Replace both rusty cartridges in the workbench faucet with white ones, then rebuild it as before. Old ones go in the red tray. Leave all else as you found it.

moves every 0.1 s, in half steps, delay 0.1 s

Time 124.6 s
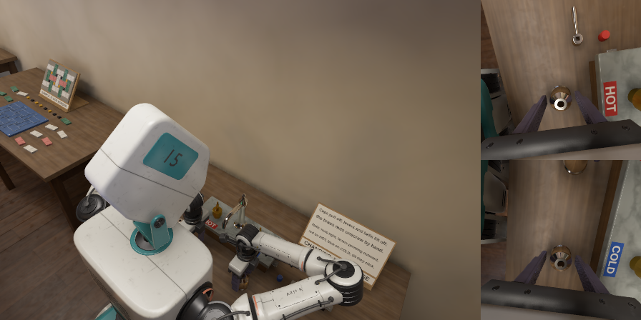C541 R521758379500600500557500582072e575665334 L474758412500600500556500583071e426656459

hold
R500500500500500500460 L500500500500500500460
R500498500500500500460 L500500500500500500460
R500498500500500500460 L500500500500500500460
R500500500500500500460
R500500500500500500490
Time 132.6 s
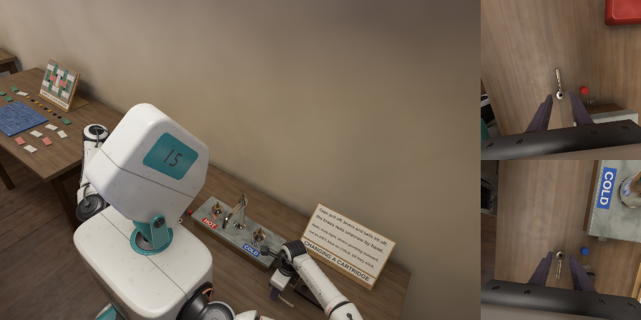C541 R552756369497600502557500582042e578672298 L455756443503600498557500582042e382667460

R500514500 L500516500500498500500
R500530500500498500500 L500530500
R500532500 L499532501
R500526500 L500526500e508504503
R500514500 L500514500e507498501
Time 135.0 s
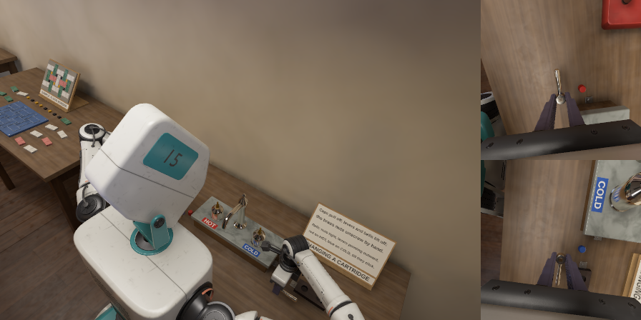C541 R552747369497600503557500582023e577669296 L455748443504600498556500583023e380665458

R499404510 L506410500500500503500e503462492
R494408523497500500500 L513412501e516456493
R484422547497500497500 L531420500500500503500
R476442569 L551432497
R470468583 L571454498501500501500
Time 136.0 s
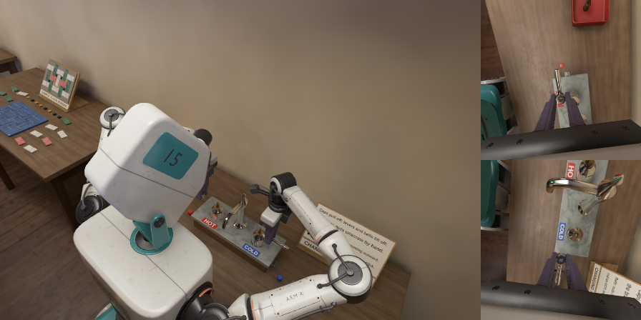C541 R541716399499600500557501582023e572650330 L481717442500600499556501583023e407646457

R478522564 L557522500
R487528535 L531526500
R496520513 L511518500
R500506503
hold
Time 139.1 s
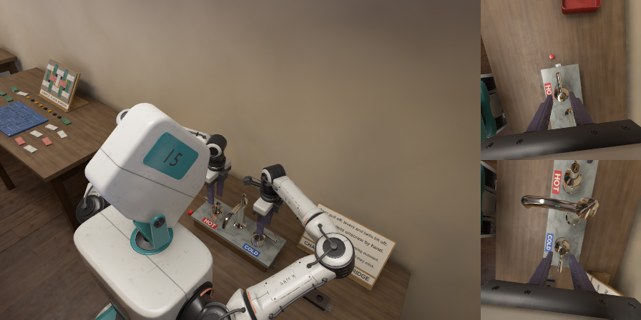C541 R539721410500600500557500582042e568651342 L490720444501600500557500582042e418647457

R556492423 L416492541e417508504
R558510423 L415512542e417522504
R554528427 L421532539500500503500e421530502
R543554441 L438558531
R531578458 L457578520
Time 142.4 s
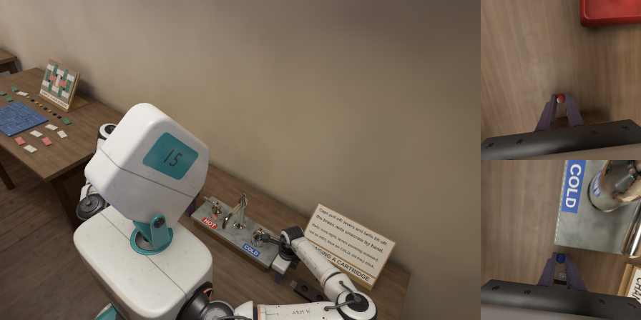C541 R557763385500600500557500582021e579672317 L464763457500600500557500582021e394668463

hold
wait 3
R500474500 L500476500
R500448500 L500448500
R500424500 L499426499
R500408500 L499412499e489462489
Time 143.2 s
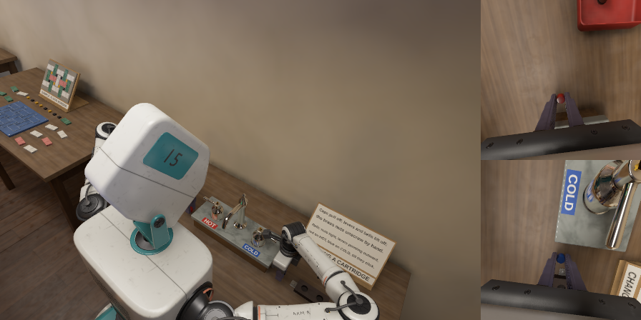C541 R557757385500600500557500582021e579670316 L464757457501600500557499582021e392666462

R500402500 L500404500499500501500e490458487
R499402501 L500402500e492466489
R494404508 L506404497e499468490
R487408518 L517408492e514462492
R474422537 L538422482e540460495
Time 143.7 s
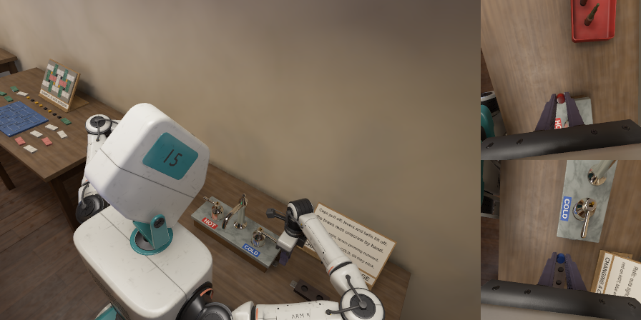C541 R556728386500600500557500582021e577660313 L465728456501600500557500582021e389656459

R459442555 L561438471e561460496
R449468570 L577464464e578466496
R443488579 L584486459e588474495
R443504579 L585504458e589484493
R446512573 L581514462e582494492
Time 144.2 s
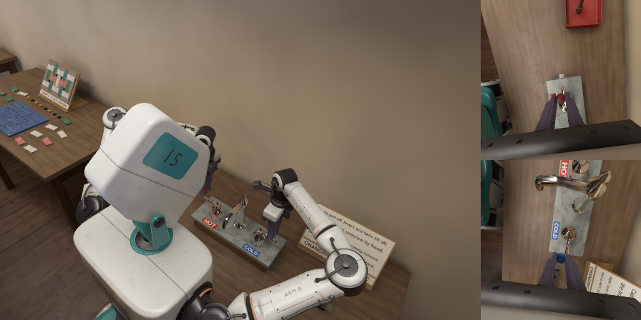C541 R545717401501600499557501582021e572651332 L481717448499600500557500582021e407646457

R463522551 L557522472
R480528528 L530526485
R491518511 L511518494
hold
hold
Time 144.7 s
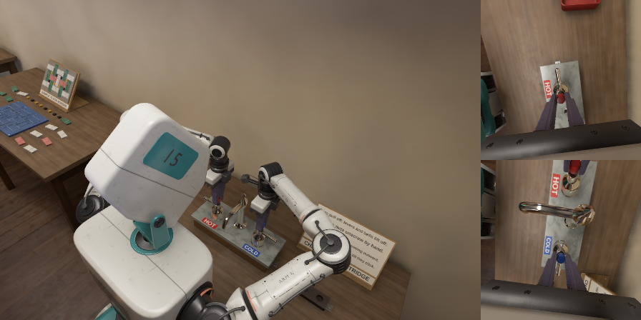C541 R536722413500600499557500582021e567652345 L494722442500600500557500582021e421647456

hold
hold
R500510500 L499508501
R500518500 L499516501
R500520500 L499520501
R500516500 L500518500
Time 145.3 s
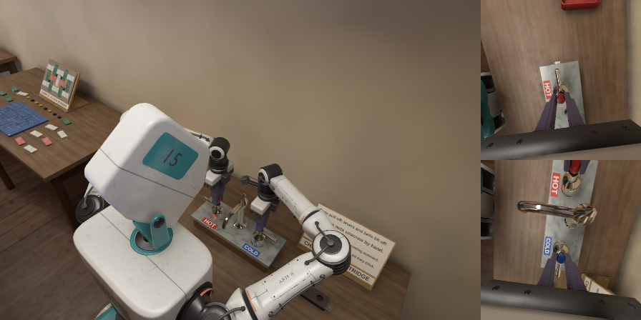C541 R536724413500600500557500582021e567653345 L494724442500600500557500582021e421648457

R500510500
hold
hold
R500504500500500500510 L500502500500500500510
R500504500500500500509 L500502500500500500509
hold
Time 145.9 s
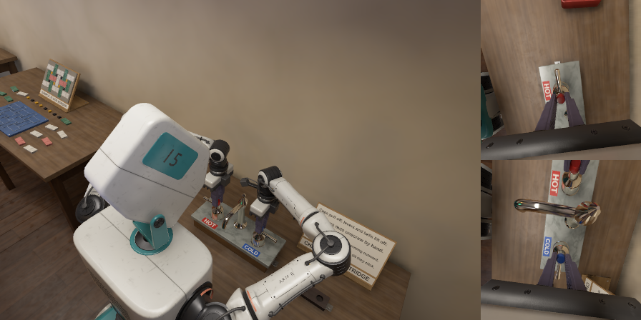C541 R536726413500600500557500582021e567653345 L494726442500600500557500582021e421649457

hold
hold
R500500500
R500496500 L500498500
R500486500 L501488501
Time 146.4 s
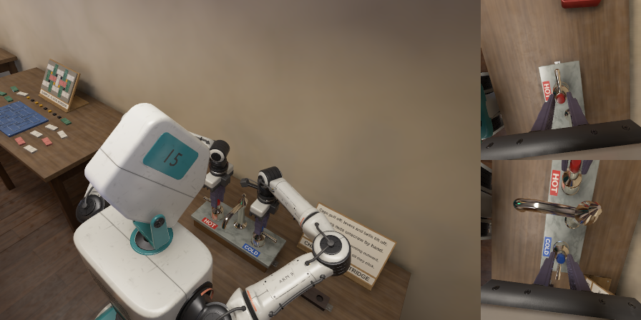C541 R536726413500600500557500582030e567654345 L494726442500600500557500582030e421649457

R500478500e496484496 L503478500
R500476500 L501476499
R500480500 L499480499
R500488500 L500488500
hold
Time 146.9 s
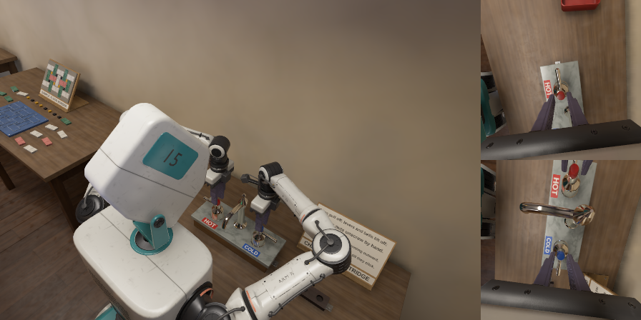C541 R536721413500600500557500582030e566651345 L494721442500600500557500582030e421647457

hold
R500500500500500500470 L500500500500500500470
hold
hold
hold
hold
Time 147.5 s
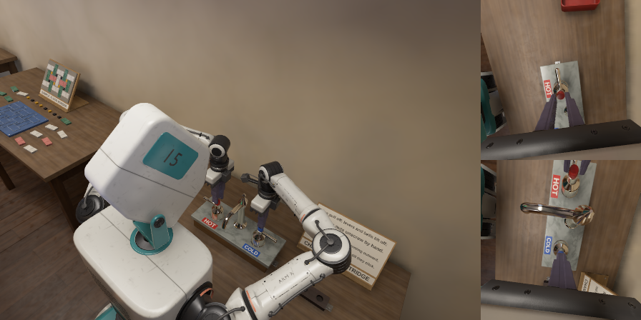C541 R536721413500600500557500582000e566651345 L494721442500600500557500582011e421647457

hold
R500502500 L500502500
R500512500 L500512500
R501522499 L500522500
R501522499 L500522500e503502500
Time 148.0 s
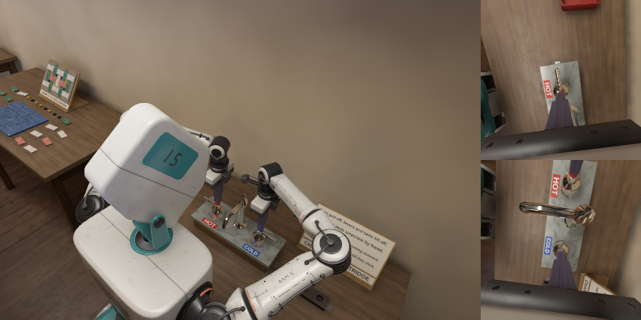C541 R536722413500600500557500582000e567651345 L494722442500600500557500582000e421647457

R503530500 L500530500
R503534500 L500532500
R503536500 L500536500
hold
hold
R503514500 L500512500
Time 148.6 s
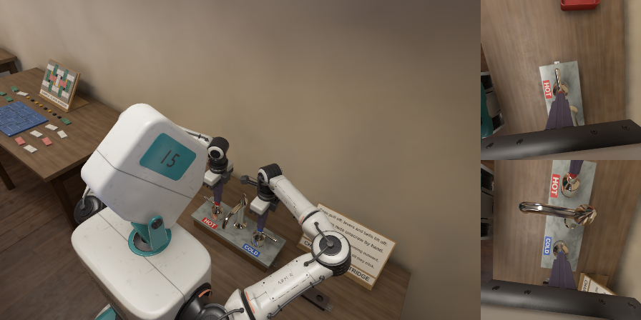C541 R536722413501600502557498582000e567652345 L494722442501600501557498582000e421647457

R503488500496500501540 L500488500497500503540
R503452497499500501540 L497452500499500501540
R500420489501500501540 L490420499500500500540e485466487
R506420466501500499540 L466420494500500500540e465464487
R514434446499500499540 L445434493500500500540
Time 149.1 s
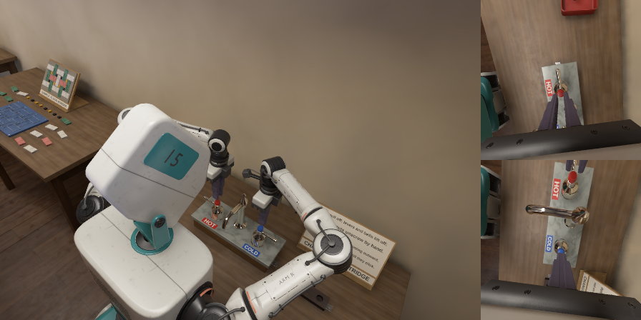C541 R536713412500600500557500582000e566648343 L493713442500600500557500582025e419644455

R519456428500500500540e516480431 L427456491500500500540
R520478418500500500540 L418478491500500500526
R516492431499500501540 L429490491
R512496455497500500538 L452496494
R507498479 L476500498
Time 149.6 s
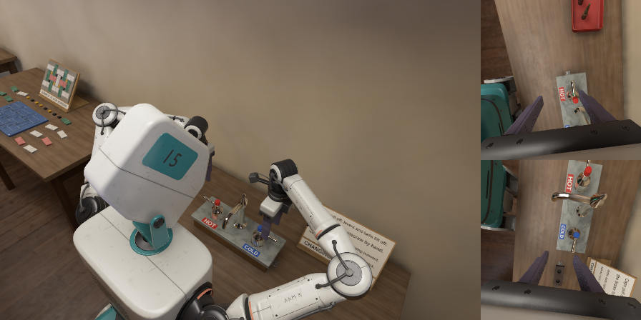C541 R541702394500600501557499582073e570645325 L475702440501600501557499582090e401641454

R501500493
hold
R500502500
hold
hold
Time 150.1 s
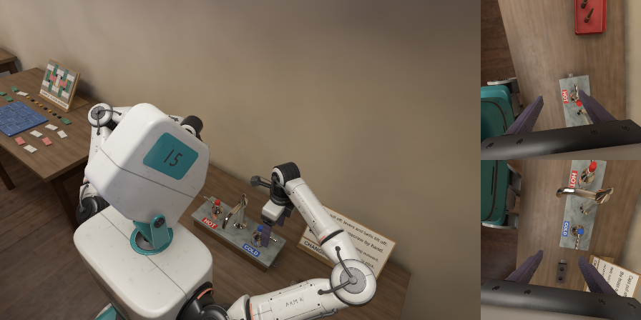C541 R542702391500600500557500582090e571645323 L472702439500600500557500582090e398642454

hold
hold
hold
hold
hold
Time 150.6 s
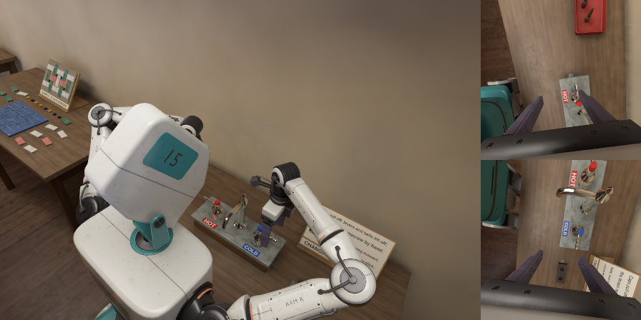C541 R542702391500600500557500582090e571645323 L472702439500600500557500582090e398642454

hold
hold
hold
hold
hold
